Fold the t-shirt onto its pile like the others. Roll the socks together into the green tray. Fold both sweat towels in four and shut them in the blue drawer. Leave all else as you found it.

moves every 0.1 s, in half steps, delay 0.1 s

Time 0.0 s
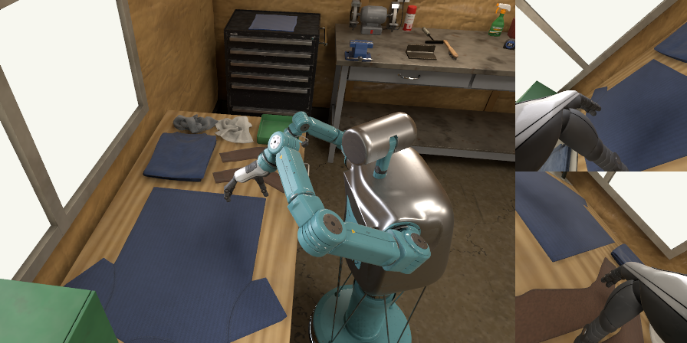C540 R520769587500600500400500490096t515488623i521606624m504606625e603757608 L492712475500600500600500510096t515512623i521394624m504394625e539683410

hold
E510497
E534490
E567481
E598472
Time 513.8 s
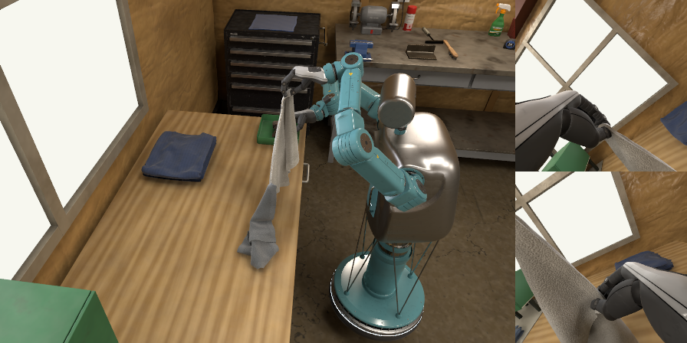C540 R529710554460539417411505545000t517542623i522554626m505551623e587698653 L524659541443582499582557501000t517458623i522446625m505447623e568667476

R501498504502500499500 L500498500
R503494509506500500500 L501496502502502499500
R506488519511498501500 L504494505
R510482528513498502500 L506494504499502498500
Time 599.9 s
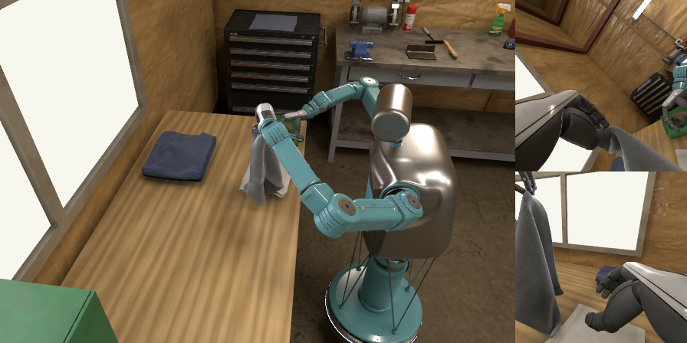C540 R529738591470573439405476518040t515520624i521574625m504574625e626717659 L504683533483576563519565426000t515458622i520441626m503446624e552689430

L490548495491508499500
L493546492491508499500
L494542487491508499500
L496540482491508499500
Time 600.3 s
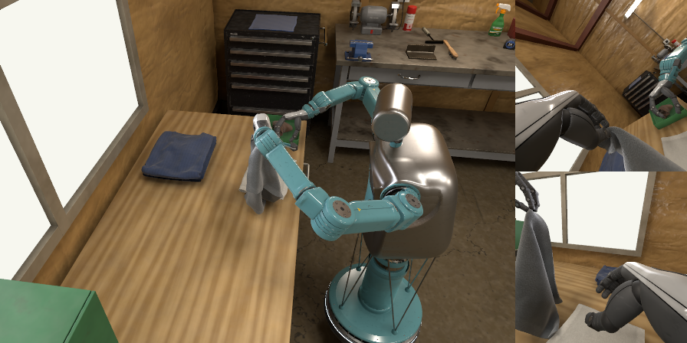C540 R529738591470573439405476518040t515520624i521574625m504574625e626717659 L502694532488580558516559421000t515458622i520441626m503446624e550693431

L498538477491508499500
L498534471491510499500
L498532463493510498500
L498532456493510498500
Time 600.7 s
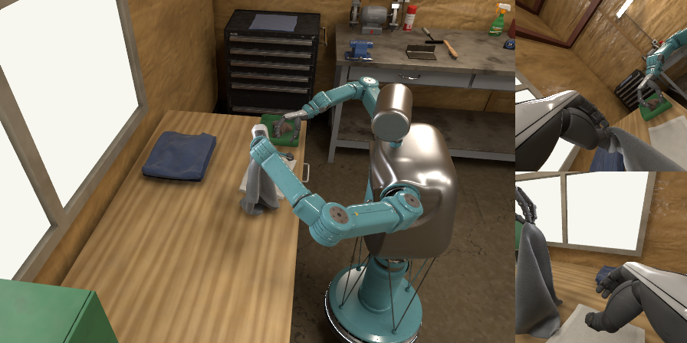C540 R529738591470573439405476518040t515520624i521574625m504574625e626717659 L501702527492584554511554417000t515458622i520441626m503446624e549697429

L499530449493510498500
L499528449493512498500
L500528451494510500500
L501528453494510500500
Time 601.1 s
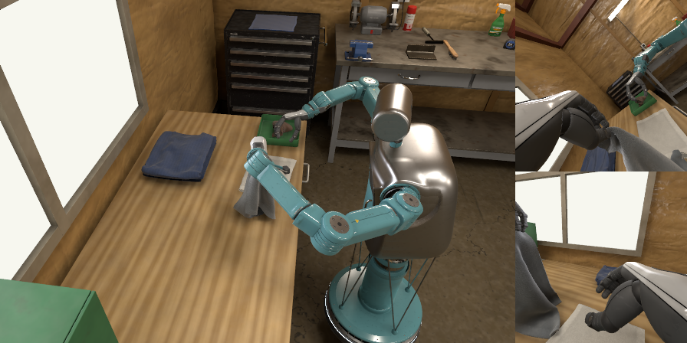C540 R529738591470573439405476518040t515520624i521574625m504574625e626717659 L501708517497586550505550414000t515458623i520441626m503446624e550702425

L503526453494510500500m501511494
L503524454493508498500
L504524456493508498500
L504526456494508500500
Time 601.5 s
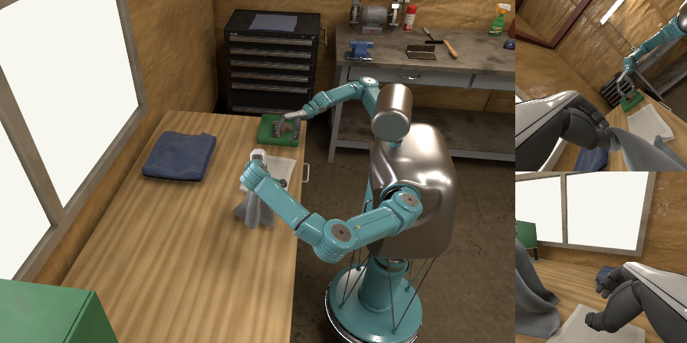C540 R529738591470573439405476518040t515520624i521574625m504574625e626717659 L502714507500589546500546411000t515458623i520441626m503446624e551705422

L503524454494506500500t505467481i499528486
L505524454494506500500
L508522455494508500500
L510522454496508499500
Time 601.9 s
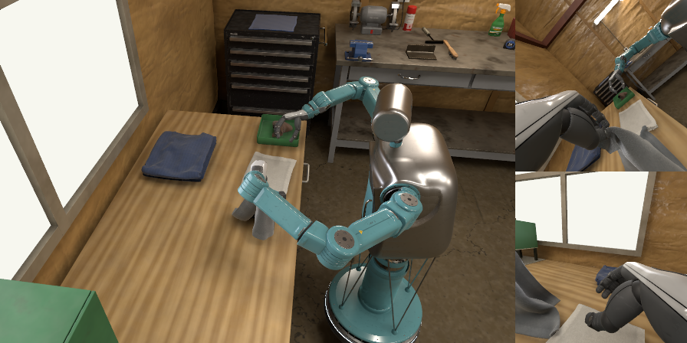C540 R529738591470573439405476518040t515520624i521574625m504574625e626717659 L503719497502591542495542410000t516458623i521441626m503446624e553708418

L510520454496506499500
L511520454494506500500e515502482
L510518456e515498482
L508514463496504501500
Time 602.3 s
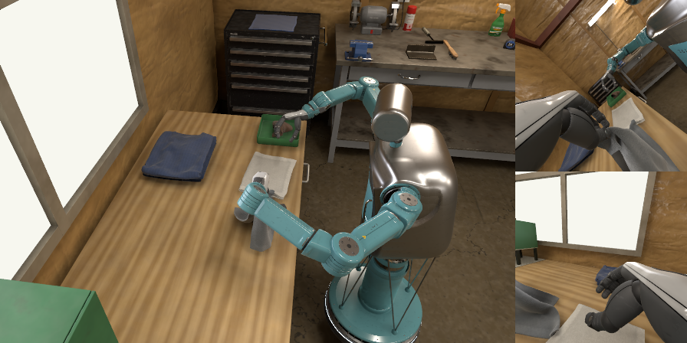C540 R529738591470573439405476518040t515520624i521574625m504574625e626717659 L505724487504592539491539408000t516458623i521441626m503447624e556710414

L505512473
L503506484498502501500
L504502492
L501500497
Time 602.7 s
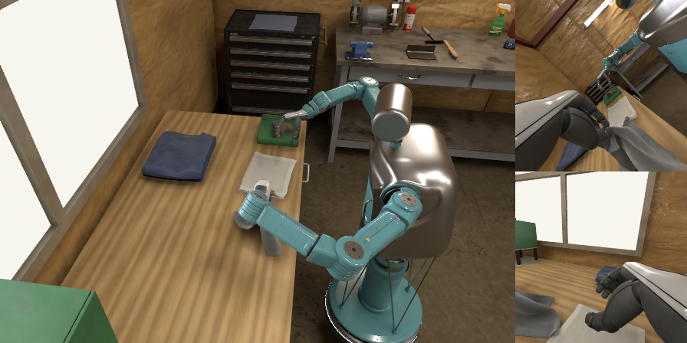C540 R529738591470573439405476518040t515520624i521574625m504574625e626717659 L506726481504593537489538408000t516458623i521441626m503447624e559710411

hold
hold
hold
hold
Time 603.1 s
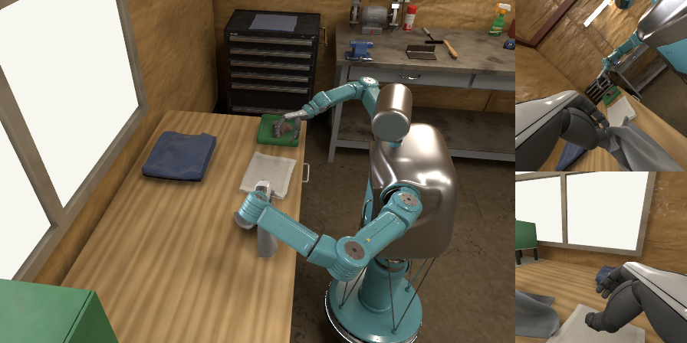C540 R529738591470573439405476518040t515520624i521574625m504574625e626717659 L506726481504593537489537408000t516458623i521441626m503447624e559710411

hold
hold
hold
hold
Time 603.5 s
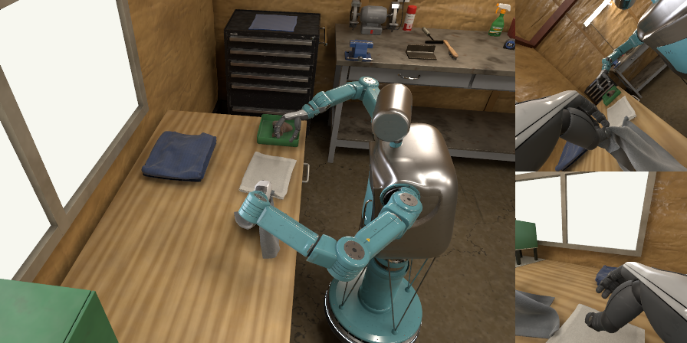C540 R529738591470573439405476518040t515520624i521574625m504574625e626717659 L506726481504593537489537408000t516458623i521441626m503447624e559710411

hold
hold
hold
hold
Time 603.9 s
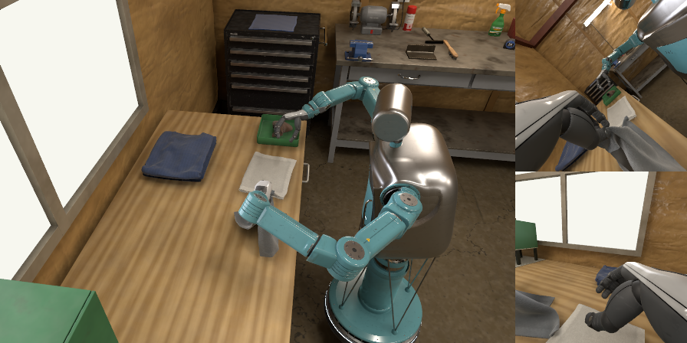C540 R529738591470573439405476518040t515520624i521574625m504574625e626717659 L506726481504593537489537408000t516458623i521441626m503447624e559710411

hold
hold
hold
hold
